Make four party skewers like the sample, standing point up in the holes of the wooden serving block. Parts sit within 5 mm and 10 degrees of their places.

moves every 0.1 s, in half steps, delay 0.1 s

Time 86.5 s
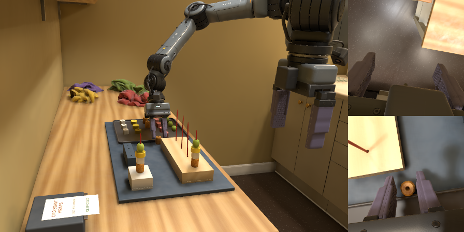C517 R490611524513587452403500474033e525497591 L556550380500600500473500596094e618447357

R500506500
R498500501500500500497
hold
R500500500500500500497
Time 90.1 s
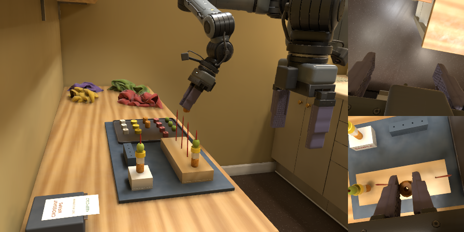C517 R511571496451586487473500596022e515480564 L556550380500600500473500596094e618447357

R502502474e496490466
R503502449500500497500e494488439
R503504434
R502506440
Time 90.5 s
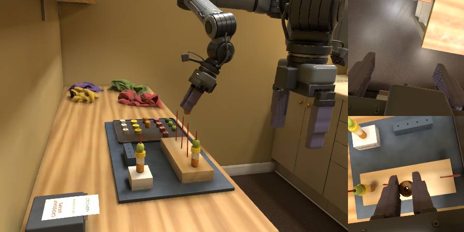C517 R511571490452587487473500596021e514478557 L556550380500600500473500596094e618447357

R504510456
R502514474
R500520490
R499526498
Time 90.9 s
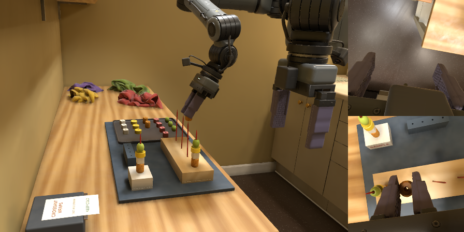C517 R512573480452587487474500596021e514481547 L556550380500600500473500596094e618447357

R500540500
R503556498
R504572499
R503582498e506548488
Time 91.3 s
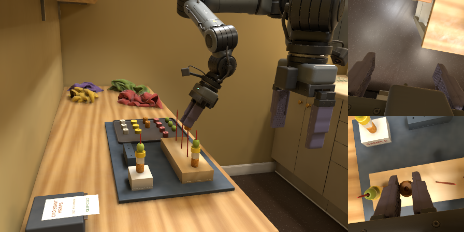C517 R512582480452587487474500596021e514487546 L556550380500600500473500596094e618447357

R504584499
R503574498
R503554500
R500532500
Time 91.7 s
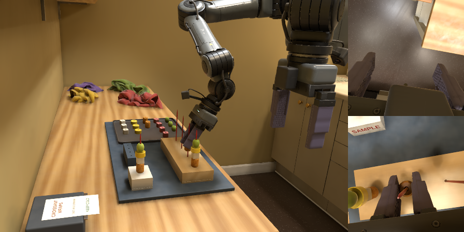C517 R513600479452587487474500596021e516498544 L556550380500600500473500596094e618447357

R500514500
R500504500498500501512
hold
hold
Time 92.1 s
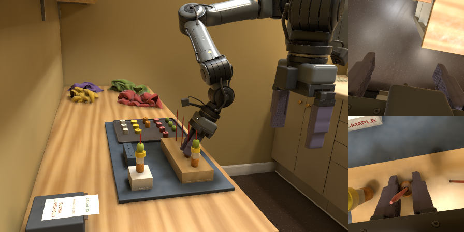C517 R513604479452587487473500596022e516500543 L556550380500600500473500596094e618447357

hold
hold
hold
hold
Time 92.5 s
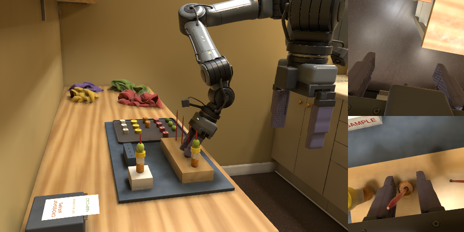C517 R513605479452587487473500596034e516500544 L556550380500600500473500596094e618447357

R523482506
R546466514
R549464522e498488497
R540470533
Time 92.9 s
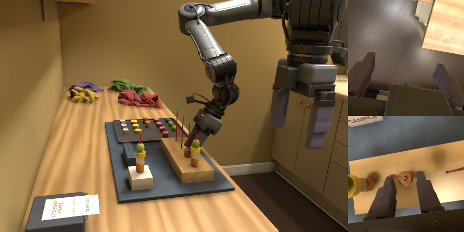C517 R518601481452587486473500596034e516500544 L556550380500600500473500596094e618447357

R518482553502498499500
R495496574
R478504591500498500500
R474508596500496500500e510484634
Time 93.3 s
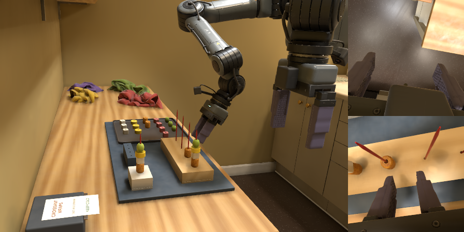C517 R522597492452587486473500596034e515497552 L556550380500600500473500596094e618447357

R473510602500496500500e533498660
R472508600500496500500e557508673
R469508599500496500500e575508664
R459508595500496500500e586506645
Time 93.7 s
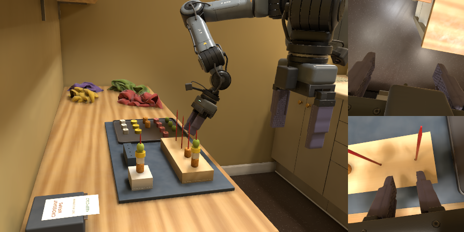C517 R516599514453587485470500595034e522496586 L556550380500600500473500596094e618447357

R442508584500496500500e577500607
R427508573498496501500e553486565
R411508555498494501500
R403506539
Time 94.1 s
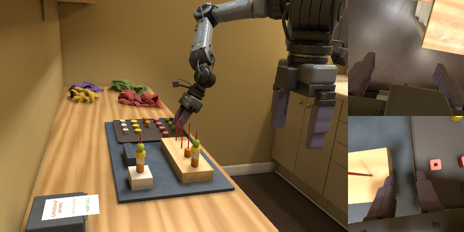C517 R504600533453587484468500595034e537495610 L556550380500600500473500596094e618447357

R399506526500496500500
R398506522
R398508522500496500500
R398506522
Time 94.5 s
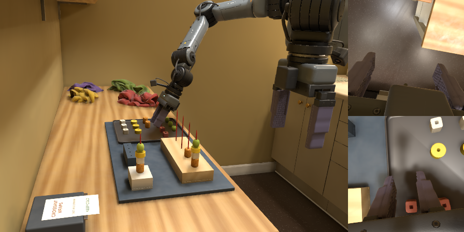C517 R482602540454587482465500594034e536494609 L556550380500600500473500596094e618447357

R400506521501498502500e469498463
R406506519501498502500e470502460
R424504517500498500500
R448504512500498500500
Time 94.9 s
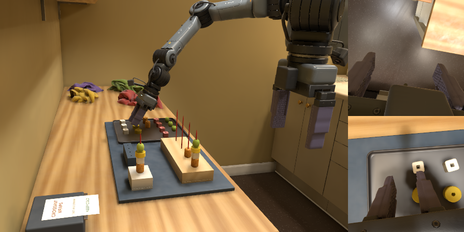C517 R459604545454587481462500593034e530494601 L556550380500600500473500596094e618448357

R475502506
hold
R500500500
hold
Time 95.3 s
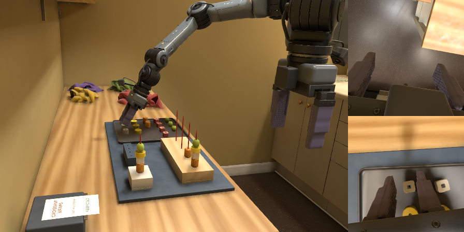C517 R452604546454587481462500592034e528495598 L556550380500600500473500596094e618447357

R500504500
R501520502
R501538502500500500497
R503544500
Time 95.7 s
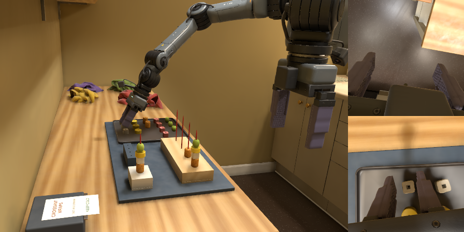C517 R452607546454587481462500592034e528496597 L556550380500600500473500596094e618447357

R500538500
R500522500500500500497
hold
R500500500500500500497
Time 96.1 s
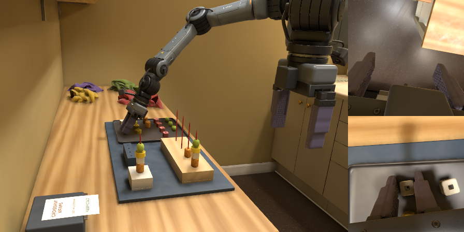C517 R452614546454587481462500592028e527501594 L556550380500600500473500596094e618447357

R500500500
R500500500500500500497
hold
R500500500500500500497
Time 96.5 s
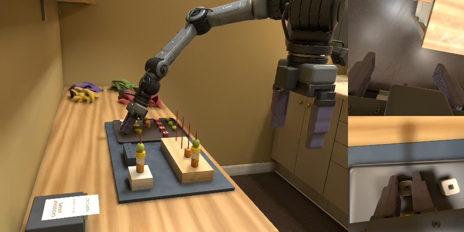C517 R452614546454587481461500592022e527501594 L556550380500600500473500596094e618447357

hold
hold
R507474495
R515448487500502500500
R533442470
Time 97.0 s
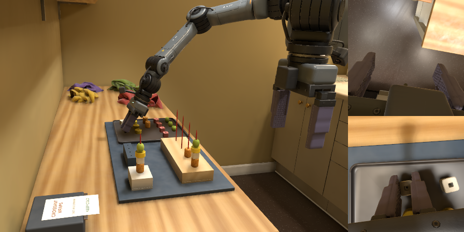C517 R454608545454587481462500593020e528498597 L556550380500600500473500596094e618447357

R553448453500504500500
R563450444500504500500e504472512
R566450441500504500500e499470506
R568450440500504500500e497478500
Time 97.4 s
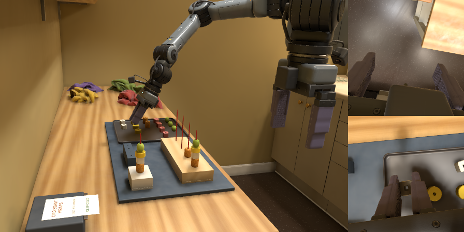C517 R465598535453587482464500593020e529493600 L556550380500600500473500596094e618447357

R569452442502504499500
R566452441500504500500
R567450439500506500500
R568450440
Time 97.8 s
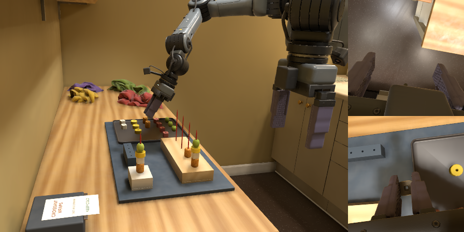C517 R481587522452586484468500595020e528489599 L556550380500600500473500596094e618447357

R565450440500504500500
R567452439500506500500e465480436
R569458438e462478424
R569468438502504499500e463486409
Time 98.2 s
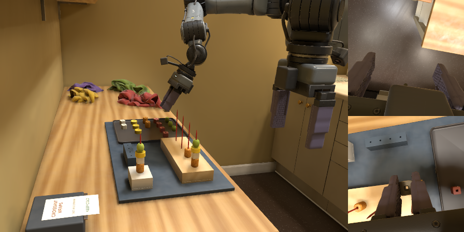C517 R496576509451586485471500596020e522486590 L556550380500600500473500596094e618447357

R570478439502506499500e463480391
R558490450e472468397
R541498464e483466417
R520502483e494482456
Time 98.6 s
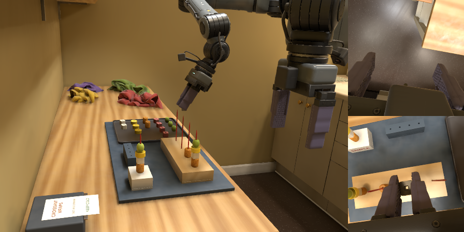C517 R509572497451586487473499596020e515480568 L556550380500600500473500596094e618447357

R505500494499502498500
hold
hold
R505502472500498500500e496480456
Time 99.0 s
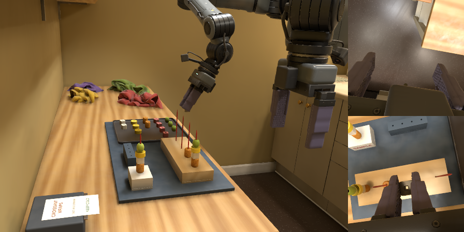C517 R511572496452587487474500597020e515478563 L556550380500600500473500596094e618447357

R508502445e496474425
R506504432e498490421
R508508438502500499500
R507510454
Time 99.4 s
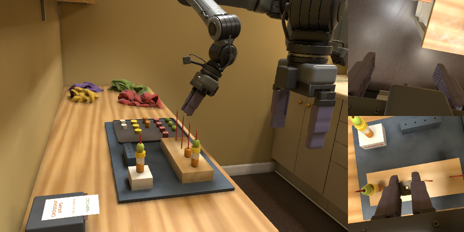C517 R512572484452587487474500596020e514475550 L556550380500600500473500596094e618447357

R503512473
R500518490
R500528497
R500544500
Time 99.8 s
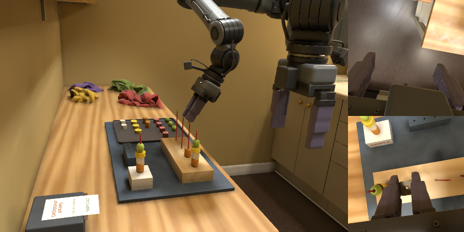C517 R513576479452587487474499596020e514478543 L556550380500600500473500596094e618447357

R498560501
R500576500e501564504
R500580500e506564501
R501564502
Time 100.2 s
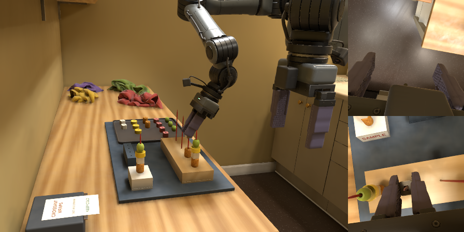C517 R513591479452587487474499596020e515488542 L556550380500600500473500596094e618447357

R500538500
R500518500
R500504500498500501512
hold
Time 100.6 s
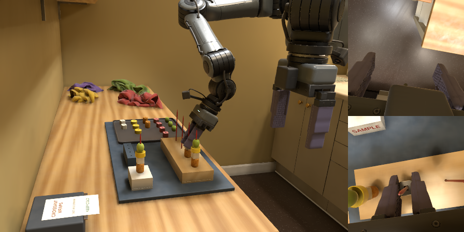C517 R513598479452587487474500596020e515495542 L556550380500600500473500596094e618447357

hold
hold
R500500500
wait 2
R527492508
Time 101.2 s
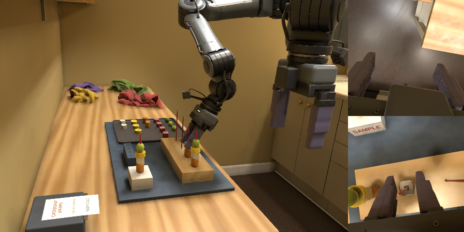C517 R513598479451586487474500596032e515495542 L556550380500600500473500596094e618447357

R553484517
R551484528
R534490542502500499508
R510498564
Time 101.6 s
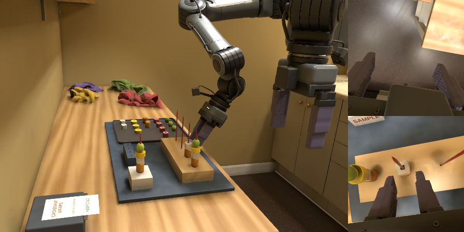C517 R522595483452586486473500596032e516495542 L556550380500600500473500596094e618447357

R488504581500500500500e494482579
R476508592e500488615
R474508599e517502647
R476510602e535508666
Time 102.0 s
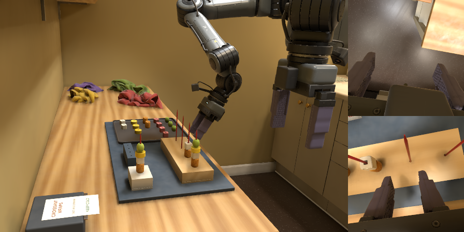C517 R520596499452587487473500596040e515493559 L556550380500600500473500596094e618447357

R473510602e560512670
R465510597e577512663
R456510594e586506640
R442510584e573496601
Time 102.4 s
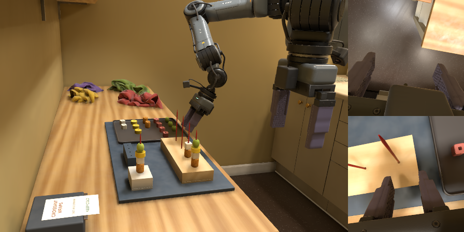C517 R514598522452587487474500597040e526495595 L556550380500600500473500596094e618447357

R425510571e556496566
R414510558e533496538
R408510547e511494512
R403510536
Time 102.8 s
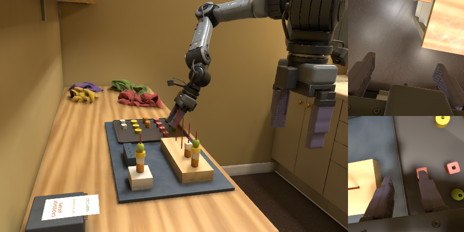C517 R498601538452587487473500596040e539495611 L556550380500600500473500596094e618447357

R402510534
R404510533
R409508530
R427508524
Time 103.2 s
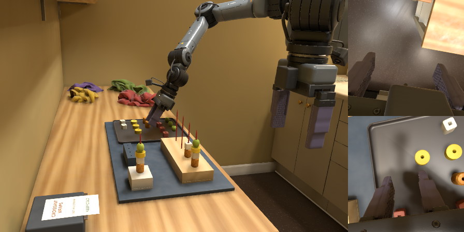C517 R476603546452587487473500596040e537494609 L556550380500600500473500596094e618447357

R449506518
R475502510
R494500502500500500500
R500500500
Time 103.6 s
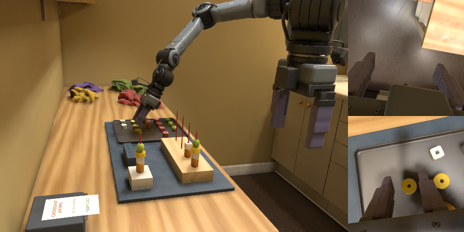C517 R465604550452587487473500596040e534495606 L556550380500600500473500596094e618447357

hold
R500502500
R502520499
R503538500500500500497
R503544500
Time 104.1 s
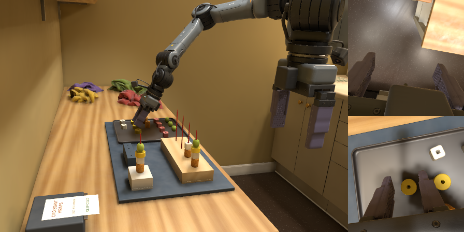C517 R465607550452587487473500596040e534496605 L556550380500600500473500596094e618447357

R500538500
R500522500e495510489
R500508500500502500497e495500493
Re499500498
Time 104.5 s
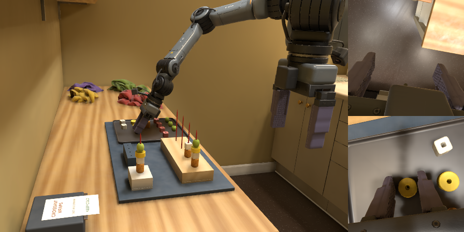C517 R465614550452587487473500596034e532500602 L556550380500600500473500596094e618447357

R501500502500500500497
hold
R500500500500500500497
hold
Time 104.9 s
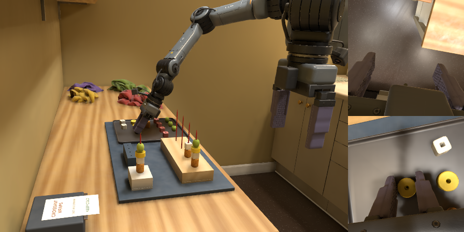C517 R465614550452587487474500597029e532500602 L556550380500600500473500596094e618447357

hold
R505472494500500500497
R512446486
R522432472501500502496
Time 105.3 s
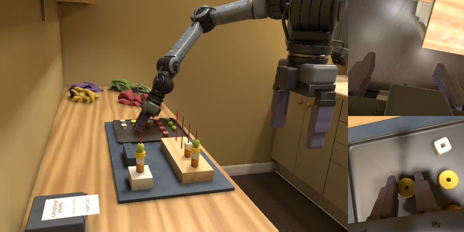C517 R466608549452587487474500597027e533497604 L556550380500600500473500596094e618447357

R537430455500500500509e504468512
R544430445e499470506
R547432445e496472501
R549434444
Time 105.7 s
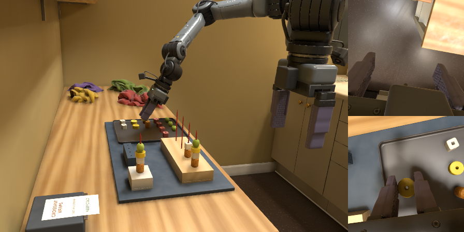C517 R474594539452587487474500597027e534492607 L556550380500600500473500596094e618447357

R548432442
R548434440
R550440439500500500500
R554450433
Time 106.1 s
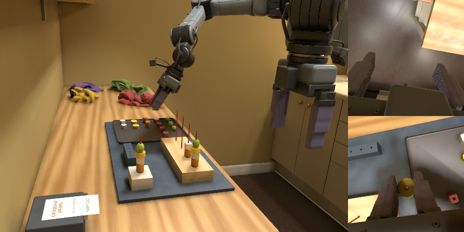C517 R485579527451586487474500597028e532487604 L556550380500600500473500596094e618447357

R557462428
R561474426e454486420
R562486425e450490408
R562496425e456494394
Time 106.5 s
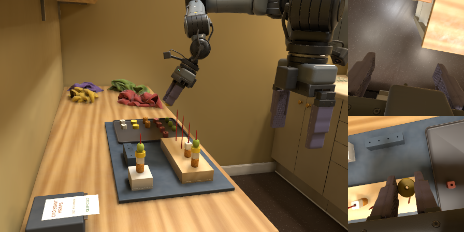C517 R498571511451586487474500596028e523484592 L556550380500600500473500596094e618447357

R562502428500500500500e459478382
R549502444e473466395
R534502462e484466418
R516502481e493482459
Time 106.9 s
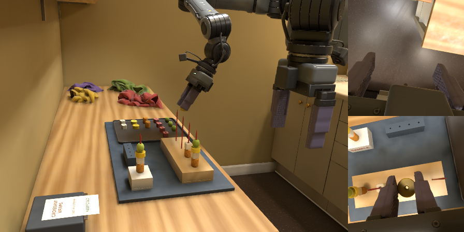C517 R510572497451586487474500596028e515480568 L556550380500600500473500596094e618447357

Re498496490
R500500500
hold
hold
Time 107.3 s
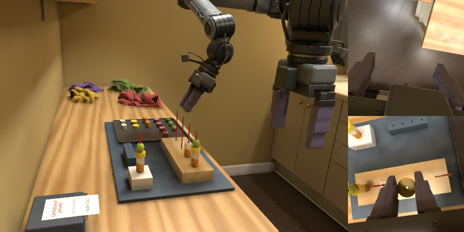C517 R511572496451586487474500596028e514477562 L556550380500600500473500596094e618447357

hold
R503502473e498492465
R506502445e496478425
R506504432502498499500e499480415
R507506437
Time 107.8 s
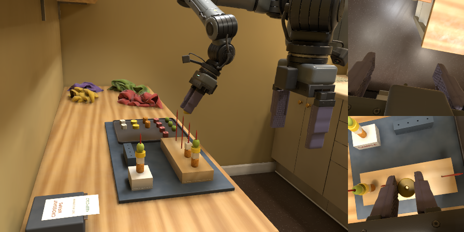C517 R512572490451586486474500596028e514475554 L556550380500600500473500596094e618447357

R507510454500500500500
R503514473
R500520490
R499526498
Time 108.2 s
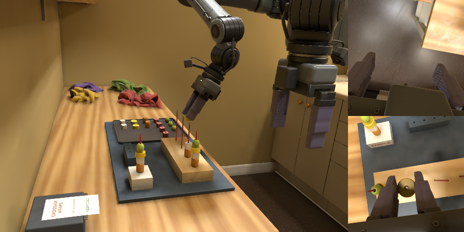C517 R513574479452587487473500596028e515476542 L556550380500600500473500596094e618447357

R500538503
R500548500
R500556500e501552504
R500560500e501552504
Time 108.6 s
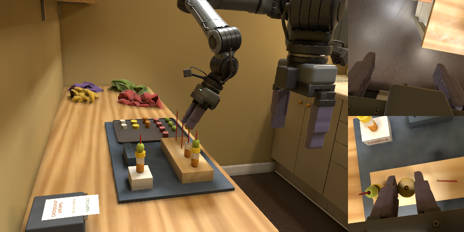C517 R513582479452587487473500596028e514482542 L556550380500600500473500596094e618447357

R500548503
R500528500
R500512500
R501504502500500500512
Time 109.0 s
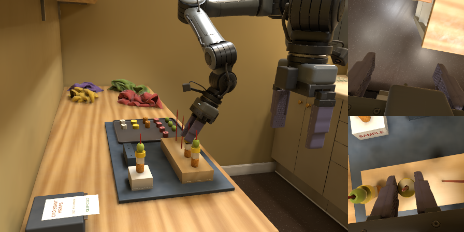C517 R513593479452586487473500596028e515491542 L556550380500600500473500596094e618447357

hold
R500500500
hold
hold
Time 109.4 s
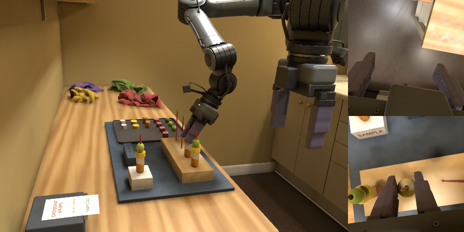C517 R513593479452586487473500596030e515491542 L556550380500600500473500596094e618447357

hold
hold
hold
R527490508
R554482518
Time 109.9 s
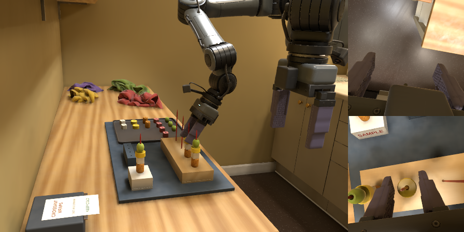C517 R514593479451586487473500596040e515491542 L556550380500600500473500596094e618447357

R553486531
R532494546500500500497
R506504569
R486512588500500500496e494486592
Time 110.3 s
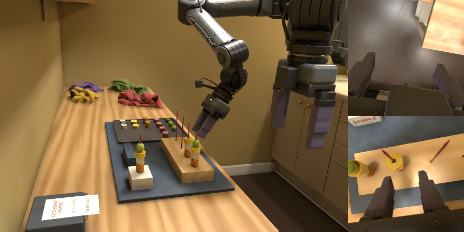C517 R523591490452586487473500596040e514491547 L556550380500600500473500596094e618447357

R475516600e505496630
R472516603500500500497e525520668
R472518607e552528686
R471518605e576524683
